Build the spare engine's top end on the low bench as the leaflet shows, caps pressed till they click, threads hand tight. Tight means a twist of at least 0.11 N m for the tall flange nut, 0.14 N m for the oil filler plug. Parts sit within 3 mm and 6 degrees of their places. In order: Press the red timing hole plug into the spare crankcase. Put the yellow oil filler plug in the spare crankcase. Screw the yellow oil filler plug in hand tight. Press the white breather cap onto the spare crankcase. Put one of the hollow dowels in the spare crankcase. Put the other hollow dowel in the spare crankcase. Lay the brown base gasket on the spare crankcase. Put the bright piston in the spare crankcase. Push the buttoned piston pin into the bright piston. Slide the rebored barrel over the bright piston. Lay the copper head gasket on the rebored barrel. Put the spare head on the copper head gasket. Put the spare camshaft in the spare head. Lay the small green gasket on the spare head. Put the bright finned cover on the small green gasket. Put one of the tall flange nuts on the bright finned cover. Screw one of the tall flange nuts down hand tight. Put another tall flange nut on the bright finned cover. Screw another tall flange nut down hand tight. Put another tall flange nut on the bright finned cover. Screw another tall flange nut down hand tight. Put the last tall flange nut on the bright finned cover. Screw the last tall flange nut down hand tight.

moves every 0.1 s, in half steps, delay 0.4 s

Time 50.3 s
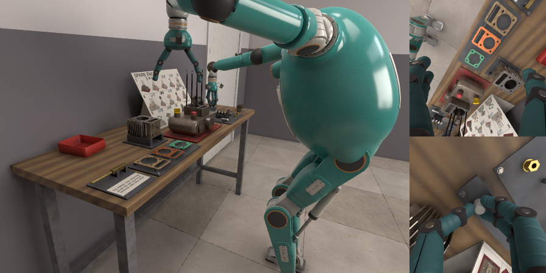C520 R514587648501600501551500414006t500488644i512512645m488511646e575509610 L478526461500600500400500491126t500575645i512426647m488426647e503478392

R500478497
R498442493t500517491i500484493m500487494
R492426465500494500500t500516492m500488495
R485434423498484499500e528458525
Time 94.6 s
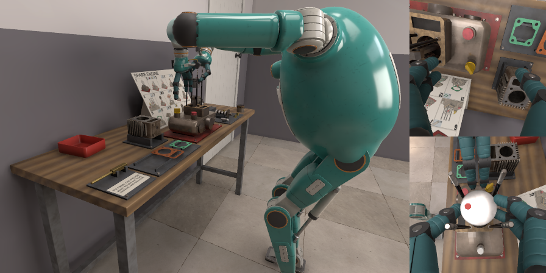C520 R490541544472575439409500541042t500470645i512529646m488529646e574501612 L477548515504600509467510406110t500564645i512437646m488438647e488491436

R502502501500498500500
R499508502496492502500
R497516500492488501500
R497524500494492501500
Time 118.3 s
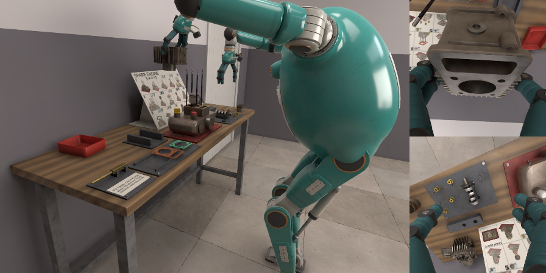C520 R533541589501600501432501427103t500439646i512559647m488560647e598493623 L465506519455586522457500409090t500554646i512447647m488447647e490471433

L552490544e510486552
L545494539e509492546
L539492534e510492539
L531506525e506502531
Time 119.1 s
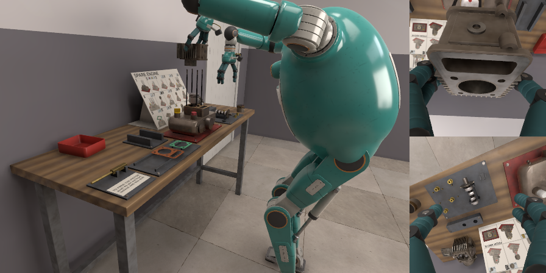C520 R533541590501600501432501427103t500439646i512559647m488560647e598492623 L487503539454586522457500410090t500554646i512447647m488447647e493467457

L506512505e501504506
L503502503e500500500
hold
hold
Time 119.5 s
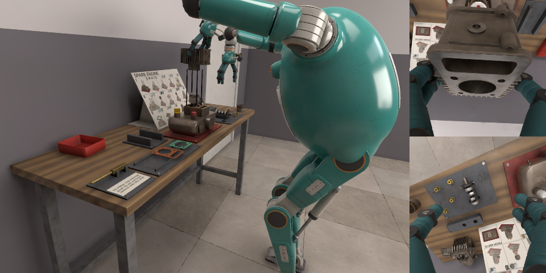C520 R533541590501600501432501427103t500439646i512559647m488560647e598493623 L489508542454586522457500409090t500554646i512447647m488447647e493469459

hold
hold
hold
hold
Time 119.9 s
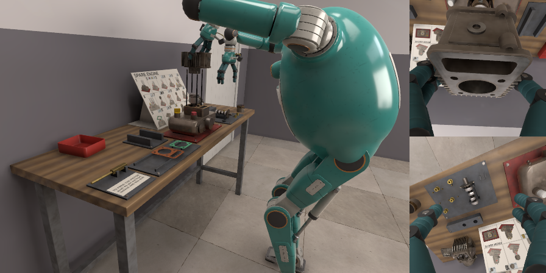C520 R533541590501600501432501427103t500439646i512559647m488560647e598493623 L490511543455586522457500410090t500554646i512448647m488447647e493470460

L504490498
hold
L503492500
hold
L503494500
L504498498
L504502498502500501500
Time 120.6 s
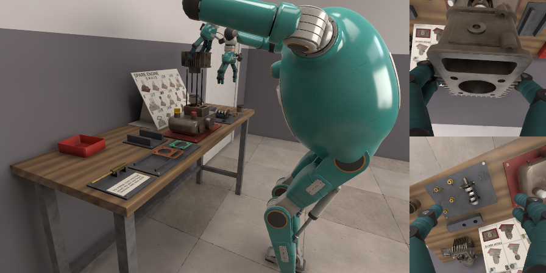C520 R533541590501600501432501427103t500439646i512559647m488560647e598493623 L490510543455586522457500410090t500554646i512448647m488447647e493470460

L504502498503500500500
L503502500
L501502498
L501502498
L503502500
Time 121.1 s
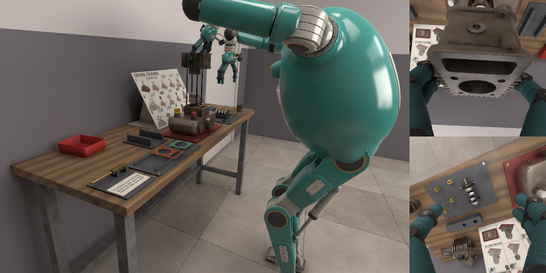C520 R533541590501600501432501427103t500439646i512559647m488560647e598493623 L490512543454586522457501410090t500554646i512448647m488447647e492471460

L504500498
hold
hold
hold
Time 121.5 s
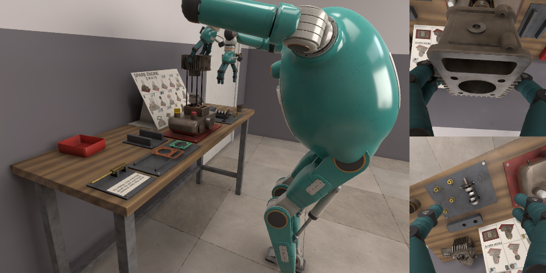C520 R533541590501600501432501427103t500439646i512559647m488560647e598493623 L490514543455586523457502410090t500554646i512448647m488447647e492472459

L503500500
L503508500
L503520500
L501526498
L503534497
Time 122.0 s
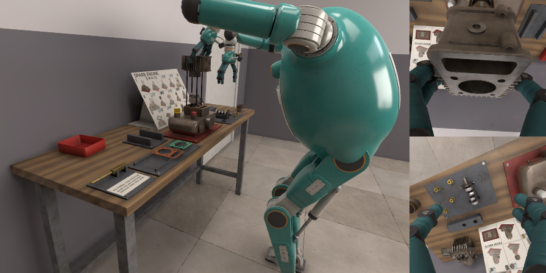C520 R533541590501600501432501427103t500439646i512559647m488560647e598493623 L490515543455586523457502410090t500554646i512448647m488447647e492473459

L504538498
L503540500
L503536500e499516502
L503528500e498512499
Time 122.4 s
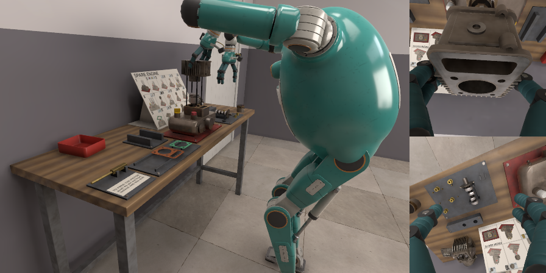C520 R533541590501600501432501427103t500439646i512559647m488560647e598493623 L490522543455586523457502410090t500554646i512448647m488447647e491477459

L504520498e500510500
L503516500e500510500
L501516498e500510500
L501516498e499510502
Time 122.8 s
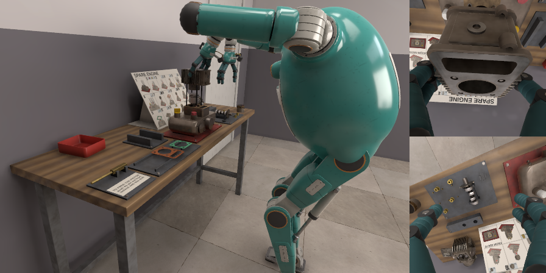C520 R533541590501600501432501427103t500439646i512559647m488560647e598493623 L490531543455586523457502410090t500554646i512448647m488447647e491481459

L501514498e500508503
L504518498e500510500
L504522498e500512500
L504532498e500518503
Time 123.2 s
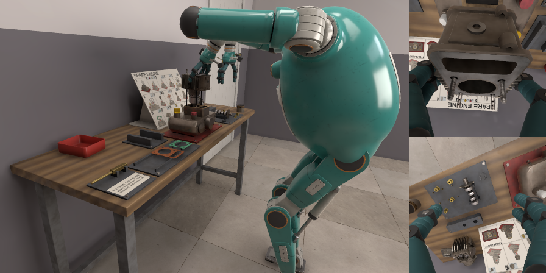C520 R533541590501600501432501427103t500439646i512559647m488560647e598492623 L490536543455586523457502410090t500554646i512448647m488447647e491484459

L503534500e500520503
L501532498e502518501
L503530500e502518501
L503522500e502514501
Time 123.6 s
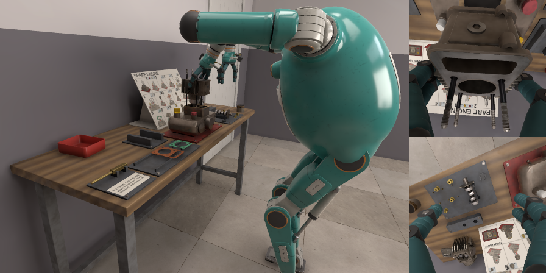C520 R533541590501600501432501427103t500439646i512559647m488560647e598492623 L490542543455586523457502410090t500554646i512448647m488447647e491487459

L503518497e502510501
L501510498e500506500
L501510498e500506503
L503510500e500508503
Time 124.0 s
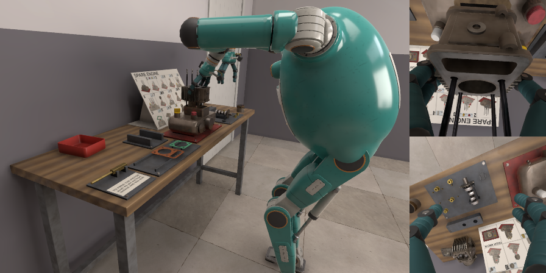C520 R533541590501600501432501427103t500439646i512559647m488560647e598492623 L491550543455586523457502410090t500554646i512448647m488447647e491491460

L503508500e502506501
Le502502501
hold
hold
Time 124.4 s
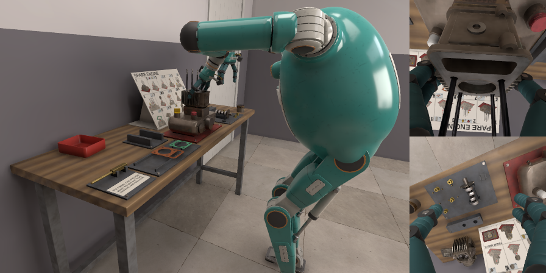C520 R533541589501600501432501427103t500439646i512559647m488560647e598493623 L490554543455586523457502410090t500554646i512448647m488447647e491494460

hold
L501500498t500473498i500523498m500523499
Lt500491500i500508500m500508500
L501500498500498500500t500501500i500499500m500499500
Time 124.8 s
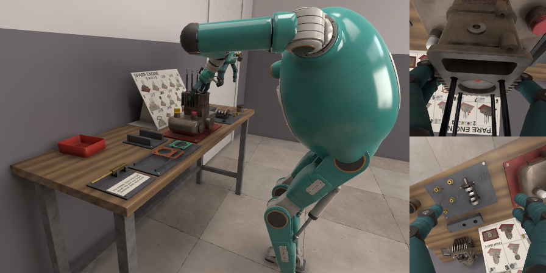C520 R533541590501600501432501427103t500439646i512559647m488560647e598493623 L491556543455586523457502410090t500554645i512447647m488447647e491495460

Lt500502500i500498500m500498500
L501500498501498498500t500503500i500497500m500497500
L501500498t500503500i500496500m500496500
L501500498500498500500t500507500i500493500m500493500
L504494498t500505500i500495500m500495500
L519466489t500503500
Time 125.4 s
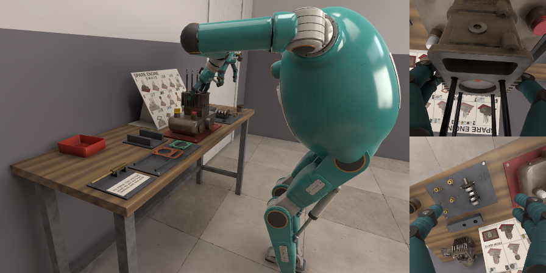C520 R533541589501600501432501427103t500439646i512559647m488560647e598493623 L491556543454586523458502409094t500557645i512445646m488445647e491496460

L530438473499504502500
L523442434t500499500e486458447
L503466394498502499500e483468407
L488492375e486482378
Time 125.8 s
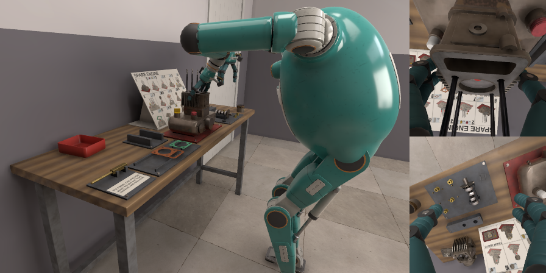C520 R533541589501600501432501427103t500439646i512559647m488560647e598493623 L491555542454586523459502409106t500563645i512440647m488439647e491495460

L476512367497498495500m500505501
L472536375491498485500
L468552384486500479500
L464564391484500475500
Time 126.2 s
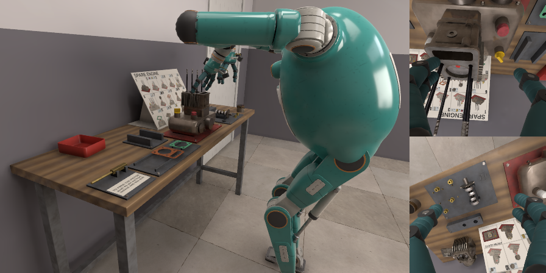C520 R533541590501600501432501427103t500439646i512559647m488560647e598493623 L495544526455586524457502410107t500562645i512439647m488436646e489488449

L461568392486500473500
L461570392486500473500e531492414
L463570393486500473500
L463568396486500473500
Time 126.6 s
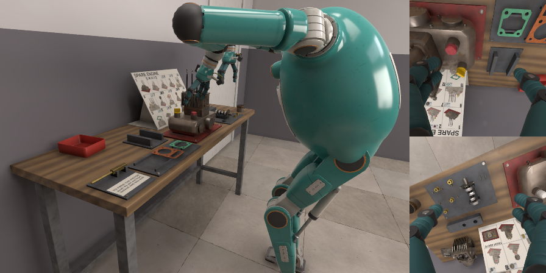C520 R533541589501600501432501427103t500439646i512559647m488560647e598493623 L489553500465592518457501410106t500562645i512439647m488439646e490488421

L464568399487500474500
L468558412489500478500
L475544429490500484500
L487526459
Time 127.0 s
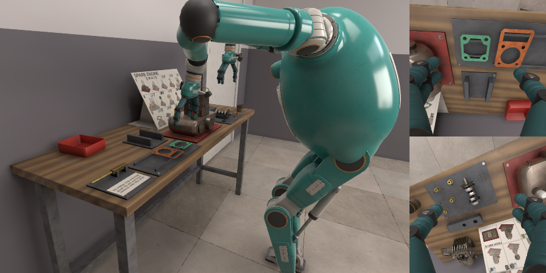C520 R533541589501600501432501427103t500439646i512559647m488560647e598493623 L481570474487599506457500410106t500562645i512439647m488439647e498488400

L496508486497500497500
hold
hold
hold
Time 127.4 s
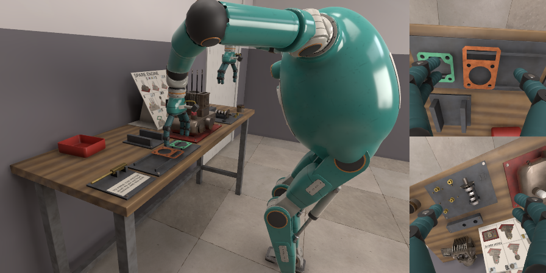C520 R533541589501600501432501427103t500439646i512559647m488560647e598493623 L476580459499600500457499410106t500562645i512439647m488439647e500489395

hold
L499502502
hold
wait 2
L502510501t500493500i500509500m500509500
